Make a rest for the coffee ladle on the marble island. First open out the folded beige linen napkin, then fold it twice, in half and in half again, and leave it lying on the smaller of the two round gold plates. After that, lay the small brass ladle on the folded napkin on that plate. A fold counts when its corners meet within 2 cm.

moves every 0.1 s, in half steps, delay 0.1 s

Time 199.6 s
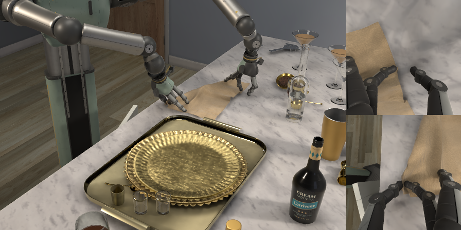C530 R497707639521589540589499454000t500491646i523580644m500509647r477590639e410617600 L583708667497600505561506421029t500524645i523398630m500477647r477397629e532593702

hold
hold
L497490500
L497480500t500502500m500498500
L496468501
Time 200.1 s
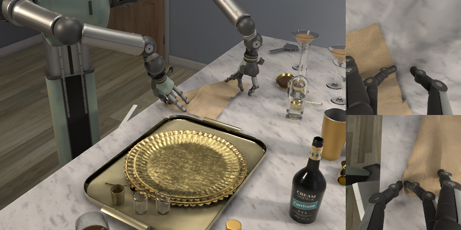C530 R497707639521589540589499454000t500491646i523580644m500509647r477590639e410617600 L583707666497600504561505421029t500524645i523398630m500477647r477397629e532592703

L497462505
L499472518499494498500
L502484534497486500500
L506488559497478500500e504512553
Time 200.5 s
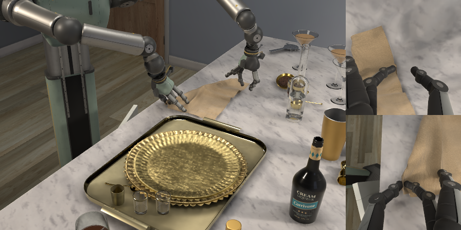C530 R497707639521589540589499454000t500491646i523580644m500509647r477590639e411617600 L583701669498600504564504423033t500526645i523398630m500476647r477397629e531589708

L510486574498472497500e500512571
L509486579496470495500
L507486573498470497500
L505488558499476498500
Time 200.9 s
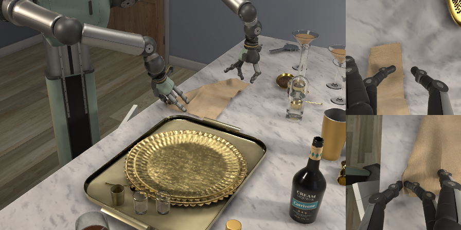C530 R497707640521589539589499454000t500491646i523580644m500509647r477590639e410617600 L586699684499600500578501438033t500526645i523398630m500476647r477397629e530591725

L501492540499484498500
L499494521
hold
hold
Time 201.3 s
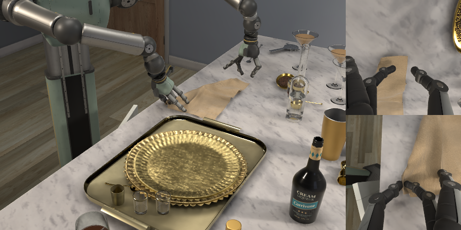C530 R497707640521589540589499454000t500491646i523580644m500509647r477590639e410617600 L587697691500600499584500446033t500526645i523398630m500476647r477397629e530593730

hold
L494504502
L488516504
L484528505
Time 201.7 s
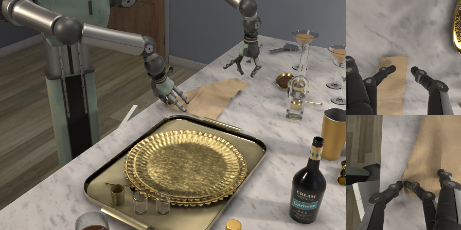C530 R497707639521589540589499454000t500491646i523580644m500509647r477590639e410617600 L586699691500600500584500446033t500526645i523398630m500476647r477397629e530594730

L481532505
L481532505
L485532507
L488526504
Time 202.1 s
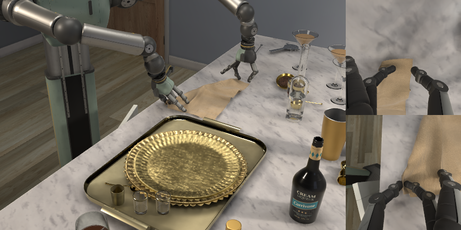C530 R497707640521589540589499454000t500491646i523580644m500509647r477590639e410617600 L583706692500600500584500446033t500526645i523398630m500476647r477397629e530597732

L492518503
L494512502
L494510502500498500500
L495506504
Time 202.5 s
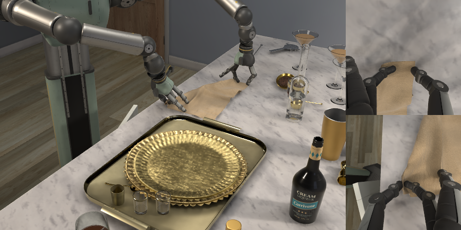C530 R497707640521589540589499454000t500491646i523580644m500509647r477590639e411618600 L583708692501600500584499446032t500526645i523398630m500476646r477397629e530598731

L495504504501500502500
hold
Lm500499502
L495502504
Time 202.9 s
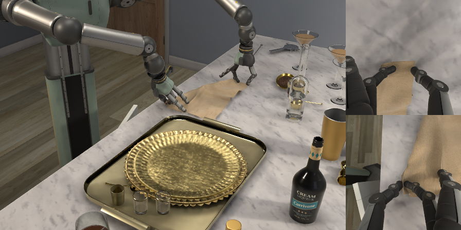C530 R497707640521589540589499454000t500491646i523580644m500509647r477590639e411618600 L583708692500600500584500446031t500526645i523398630m500477646r477397629e530597731

hold
Lt500501500m500498501
L495504504
Lm500497501
hold
L495502504
L495502504501500502500m500496502
Lt500500501
hold
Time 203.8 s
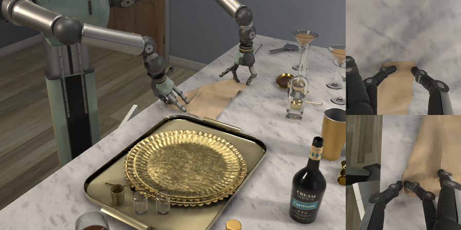C530 R497707640521589540589499454000t500491646i523580644m500509647r477590639e411617600 L583708692499600501584501446032t500526645i523398630m500477647r477397629e531597730

L495502504
Lm500496501
Lt500496500m500503500
Lt500494500m500506500
hold
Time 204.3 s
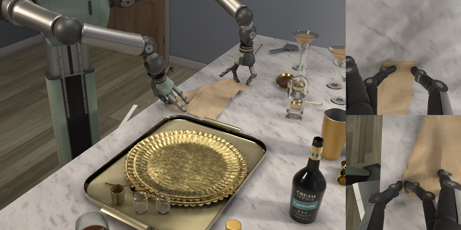C530 R497707640521589540589499454000t500491646i523580644m500509647r477590639e411617600 L583708692500600501584501446028t500524645i523398630m500478647r477397629e530597730

L495502504t500494500m500506500
Lt500495500m500505500
Lt500495500m500506500
Lt500495500m500506500
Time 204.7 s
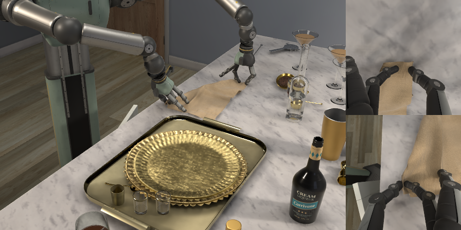C530 R497707640521589540589499454000t500491646i523580644m500509647r477590639e411617600 L583708692500600501584501446018t500519645i523398630m500483647r477397629e530597730

Lt500497500m500506500
L495502504t500495498m500508497
Lt500486495i500502502m500521491r500503502
Lt500479490i500505504m500530483r500506505
Lt500480491i500508506m500527484r500506505
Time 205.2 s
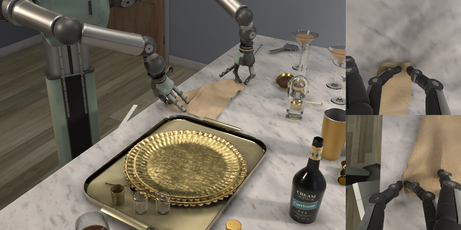C530 R497707640521589540589499454000t500491646i523580644m500509647r477590639e411617600 L583708692499600501584501446001t500512643i523399631m500493644r477400631e530597730

Lt500482491i500507505m500525485r500506505
L496500501i500507505r500506505
Li500507504r500507505
Li500507504r500507505
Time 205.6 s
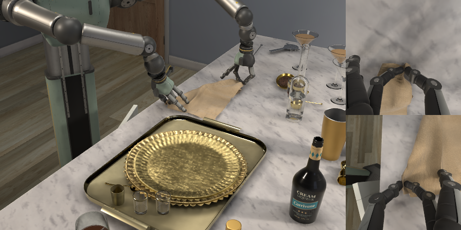C530 R497707640521589540589499454000t500491646i523580644m500509647r477590639e411617600 L583709692499600501584501446000t500511643i523408638m500494644r477406637e530597730

Li500507504r500504503
L497502502i500507504r500504502
Li500507504r500501500
Li500507503r500501500
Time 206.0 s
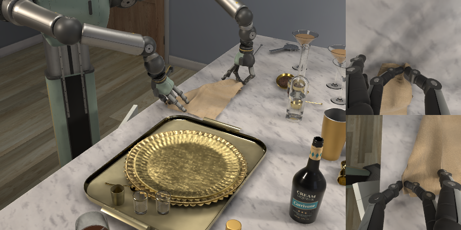C530 R497707639521589540589499454000t500491646i523580644m500509647r477590639e411617600 L583709692499600501584501446000t500511643i523417643m500494644r477413641e531597730

Lr500504502
Lr500506503
hold
L494492502499500498500r500504502
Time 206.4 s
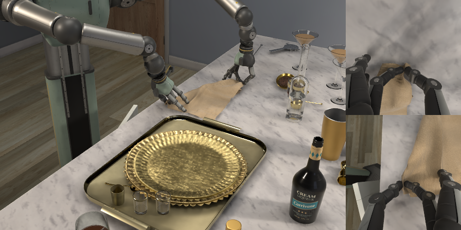C530 R497707639521589540589499454000t500491646i523580644m500509647r477590639e411617600 L583709692500600501584501446000t500511643i523423645m500494644r477417643e531597730

L492474503r500504502
L491454502498500497500e490486526
L490438500495500494500r500503501e486464524
L488430501495500494500e482448519
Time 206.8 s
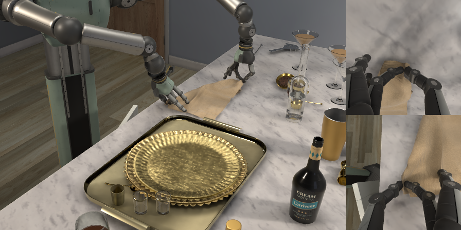C530 R497707639521589540589499454000t500491646i523580644m500509647r477590639e410617600 L582703692501600499584498446000t500511643i523423645m500494644r477421645e528594736

L485418504497500492500e477444523
R496500501 L480410503497502492500
L472404507494502492500
L462402510494500492500
